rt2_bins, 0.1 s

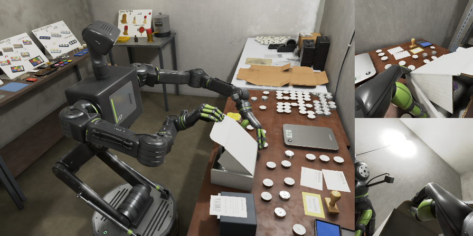R 502 84 205, 97 9 -21, 21 2 98, 0, tips 15 40 124, 20 52 126, 5 53 125, -13 54 121, -28 56 110. L 605 137 61, -16 -60 -79, -97 25 1, 96, tips 15 12 123, 20 -110 122, 4 -106 125, -13 -107 122, -28 -104 102. Base. Camera 724 -755 761, -38 76 -54, 91 40 -8

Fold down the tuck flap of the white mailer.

0 130 128 121 130 111 128 255 128 128 128 128 128 128 128 128 128 128 128 128 128 128 128 128 128 128 128 128 128 11 128 128 128 128 129 128 128 128 128 128 128 128 128 128 128 128 128 128
